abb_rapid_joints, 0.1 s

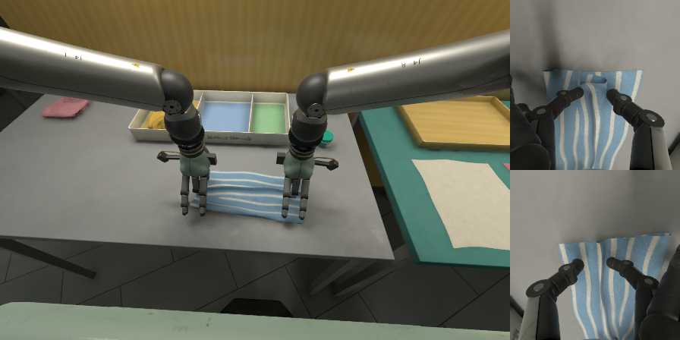R joints 110 21 -119 107 -64 12 -2, 488 -90 29, -1 0 -100, -100 6 1, 30, tips 0 -25 145, 23 102 130, 0 23 147, -23 102 129. L joints 115 32 -126 114 -62 10 -16, 482 175 31, 0 0 -100, 100 -6 0, 31, tips 0 25 145, 23 -102 129, 0 -23 147, -23 -98 133. Torso joints 660. Base. Head 3 52. Camera 130 4 559, 61 3 -79, 5 -100 0
T_ROB_R: MoveAbsJ [110.1,20.9,-119.3,107.2,-63.6,12.2,-2.4], vmax, fine, tool0;
T_ROB_R: g_MoveTo 30.2;
T_ROB_R: Set_thumb [0.0,-24.5,145.3];
T_ROB_R: Set_index [23.0,102.2,129.6];
T_ROB_R: Set_middle [0.0,23.4,146.9];
T_ROB_R: Set_ring [-23.0,102.1,129.3];
T_ROB_L: MoveAbsJ [114.9,32.3,-126.0,113.9,-62.0,10.0,-15.7], vmax, fine, tool0;
T_ROB_L: g_MoveTo 30.6;
T_ROB_L: Set_thumb [0.0,25.1,145.3];
T_ROB_L: Set_index [23.0,-102.0,129.0];
T_ROB_L: Set_middle [0.0,-23.2,146.6];
T_ROB_L: Set_ring [-23.0,-98.3,132.9];
Set_torso [659.6];
Set_base [0.0,0.0,0.0];
Set_head [2.9,52.0];

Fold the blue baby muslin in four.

T_ROB_R: MoveAbsJ [110.2,21.2,-119.7,107.4,-62.8,8.7,-2.4], vmax, fine, tool0;
T_ROB_R: g_MoveTo 30.4;
T_ROB_R: Set_thumb [0.0,-24.8,145.4];
T_ROB_R: Set_index [23.0,102.6,129.4];
T_ROB_R: Set_middle [0.0,23.3,147.0];
T_ROB_R: Set_ring [-23.0,102.3,129.1];
T_ROB_L: MoveAbsJ [114.7,32.1,-126.0,113.7,-61.3,6.6,-15.5], vmax, fine, tool0;
T_ROB_L: g_MoveTo 30.8;
T_ROB_L: Set_thumb [0.0,24.9,145.4];
T_ROB_L: Set_index [23.0,-102.0,130.0];
T_ROB_L: Set_middle [0.0,-23.5,146.7];
T_ROB_L: Set_ring [-23.0,-101.0,130.4];
Set_base [0.1,0.2,0.0];
